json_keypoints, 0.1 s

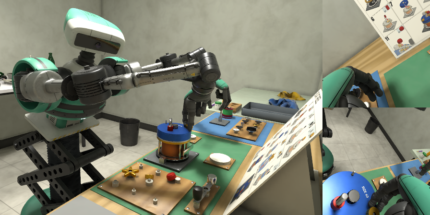R 632 -10 115, -1 0 -100, -58 81 1, 18, tips 17 29 125, 24 61 126, 6 62 125, -10 40 66, -21 39 59. L 637 235 131, 0 0 -100, -100 -9 0, 29, tips 15 -24 124, 24 -69 125, 6 -69 125, -10 -40 66, -22 -40 59. Base. Camera 923 -683 356, -49 83 -25, 85 52 5
{"right": {"points": [633.2, -9.9, 235.4, 643.4, -25.0, 115.3, 621.4, 5.8, 115.5], "thumb": [16.6, 28.6, 125.1], "index": [24.2, 61.1, 125.7], "middle": [6.3, 61.9, 125.2], "ring": [-9.8, 40.3, 65.9], "little": [-21.0, 39.1, 59.5]}, "left": {"points": [636.6, 234.9, 251.4, 612.2, 232.9, 131.4, 661.2, 237.2, 131.4], "thumb": [14.9, -24.5, 124.2], "index": [23.7, -68.7, 125.0], "middle": [6.5, -68.6, 125.0], "ring": [-10.1, -40.2, 66.3], "little": [-21.9, -39.5, 59.2]}, "base": [0.0, 0.0, 0.000]}

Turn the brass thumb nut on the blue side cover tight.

{"right": {"points": [633.1, -9.3, 234.8, 637.9, -18.7, 114.9, 628.1, -1.3, 114.8], "thumb": [18.5, 63.5, 110.1], "index": [21.1, 45.9, 119.6], "middle": [5.3, 48.8, 118.6], "ring": [-9.8, 40.2, 62.9], "little": [-21.0, 39.1, 56.5]}, "left": {"points": [636.3, 234.9, 252.0, 611.9, 232.9, 131.9, 661.1, 237.1, 132.0], "thumb": [15.1, -23.9, 124.9], "index": [23.7, -68.8, 124.9], "middle": [6.0, -69.1, 125.9], "ring": [-10.2, -40.2, 66.4], "little": [-21.2, -39.5, 58.4]}, "base": [0.1, 0.0, 0.000]}
